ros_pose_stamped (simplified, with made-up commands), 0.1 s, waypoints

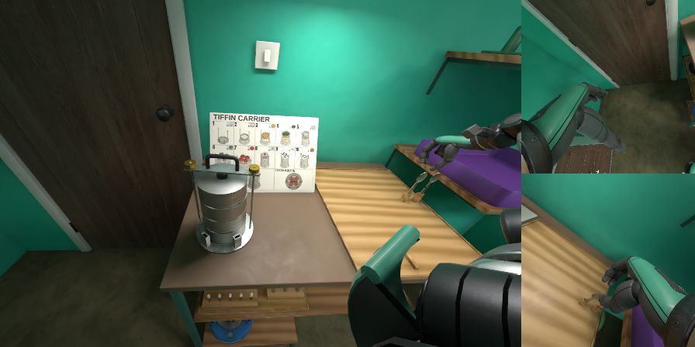R 230 -861 196, 9 -5 -99, 86 -51 10, 24, tips 15 27 124, 24 66 125, 6 66 125, -10 40 66, -22 39 60. L 458 244 330, 0 0 -100, -100 0 0, 96, tips 15 12 123, 21 -106 124, 4 -106 125, -13 -107 122, -28 -104 102. Base. Head -35 29. Camera 136 -53 499, 64 -50 -59, -57 -82 8
right_pose: {position: {x: 0.2303, y: -0.8613, z: 0.1961}, orientation: {x: 0.867, y: 0.495, z: 0.029, w: 0.043}}
right_gripper: {position: 0.0239}
right_thumb: {thumb_x: 0.0152, thumb_y: 0.0272, thumb_z: 0.1240}
right_index: {index_x: 0.0239, index_y: 0.0660, index_z: 0.1250}
right_middle: {middle_x: 0.0063, middle_y: 0.0662, middle_z: 0.1254}
right_ring: {ring_x: -0.0099, ring_y: 0.0403, ring_z: 0.0658}
right_little: {little_x: -0.0216, little_y: 0.0393, little_z: 0.0596}
left_pose: {position: {x: 0.4583, y: 0.2436, z: 0.3301}, orientation: {x: 0.707, y: -0.707, z: 0.000, w: 0.001}}
left_gripper: {position: 0.0960}
left_thumb: {thumb_x: 0.0151, thumb_y: 0.0120, thumb_z: 0.1231}
left_index: {index_x: 0.0211, index_y: -0.1057, index_z: 0.1242}
left_middle: {middle_x: 0.0040, middle_y: -0.1062, middle_z: 0.1253}
left_ring: {ring_x: -0.0125, ring_y: -0.1069, ring_z: 0.1215}
left_little: {little_x: -0.0281, little_y: -0.1044, little_z: 0.1022}
base: {forward: 0.0000, left: 0.0000, turn_left: 0.000}
head: {pan: -0.613, tilt: 0.513}

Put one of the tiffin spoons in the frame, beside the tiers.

right_pose: {position: {x: 0.2281, y: -0.8679, z: 0.1887}, orientation: {x: 0.868, y: 0.494, z: 0.025, w: 0.045}}
right_gripper: {position: 0.0235}
right_thumb: {thumb_x: 0.0147, thumb_y: 0.0278, thumb_z: 0.1241}
right_index: {index_x: 0.0240, index_y: 0.0662, index_z: 0.1250}
right_middle: {middle_x: 0.0063, middle_y: 0.0665, middle_z: 0.1253}
right_little: {little_x: -0.0216, little_y: 0.0396, little_z: 0.0591}
left_pose: {position: {x: 0.4574, y: 0.2439, z: 0.3298}, orientation: {x: 0.707, y: -0.707, z: 0.000, w: 0.000}}
base: {forward: 0.0000, left: 0.0001, turn_left: 0.000}
head: {pan: -0.611, tilt: 0.513}
